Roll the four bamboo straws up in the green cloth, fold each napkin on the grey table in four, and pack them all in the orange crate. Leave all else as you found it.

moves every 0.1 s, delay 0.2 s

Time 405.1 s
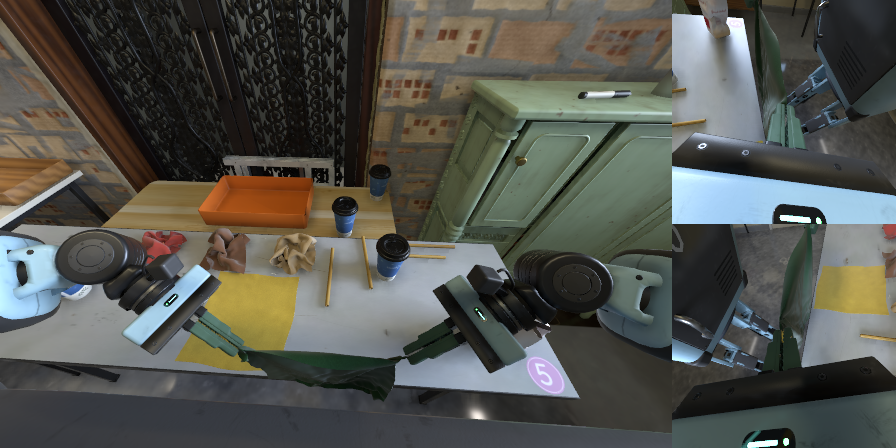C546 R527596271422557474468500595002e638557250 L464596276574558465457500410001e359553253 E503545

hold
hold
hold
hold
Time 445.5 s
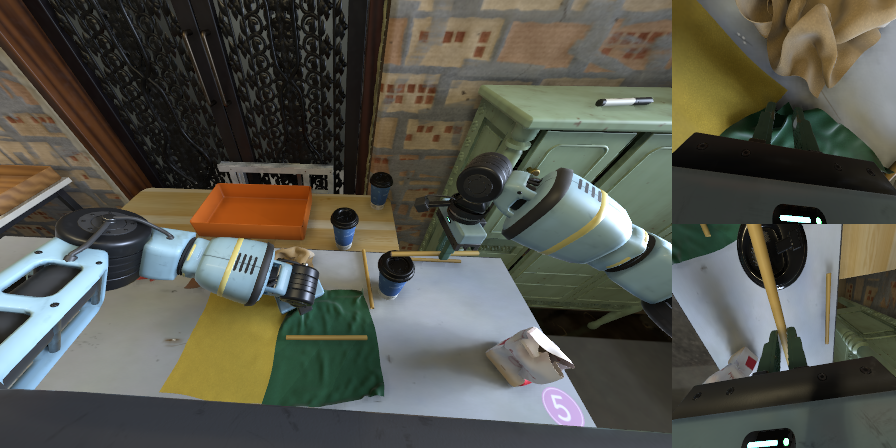C546 R565613330500600500499500600011e617569275 L474657325484594530589500546024e416568301 E503545

hold
hold
hold
hold
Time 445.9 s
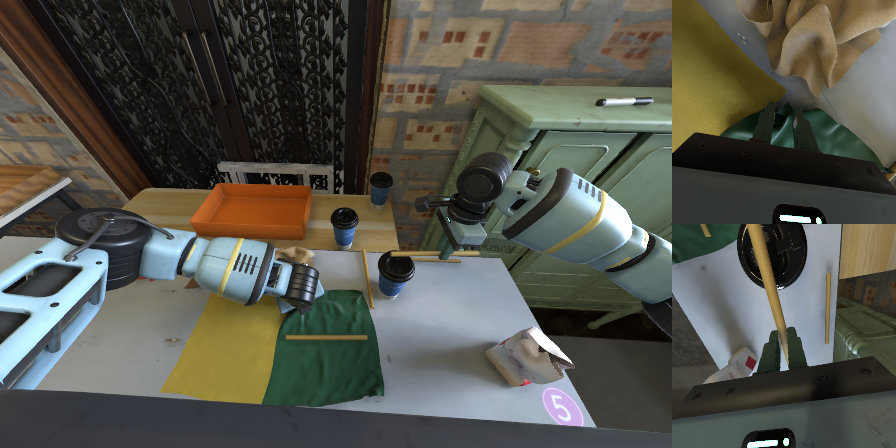C546 R565613330500600500499500600011e617569275 L474657325484594530589500546024e416568301 E503545

hold
hold
hold
hold
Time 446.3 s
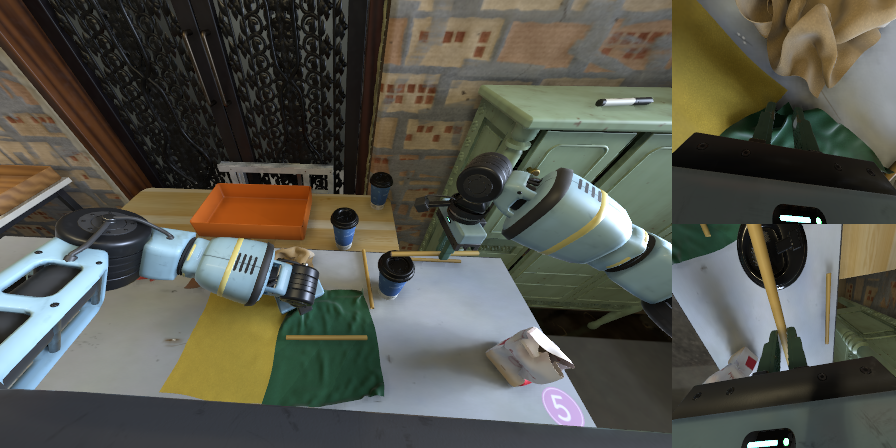C546 R565613330500600500499500600011e617569275 L474657325484594530589500546024e416568301 E503545

hold
hold
hold
hold
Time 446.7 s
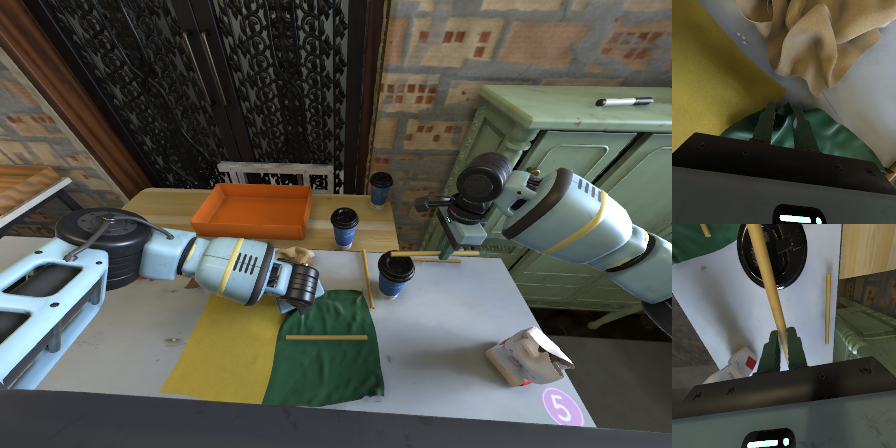C546 R565613330500600500499500600011e617569275 L474657325484594530589500546024e416568301 E503545

hold
hold
hold
hold
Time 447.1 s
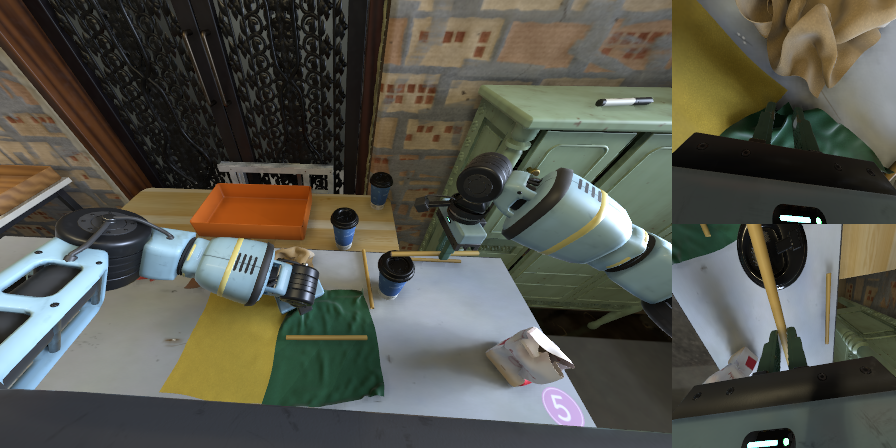C546 R565613330500600500499500600011e617569275 L474657325484594530589500546024e416568301 E503545

hold
hold
hold
hold
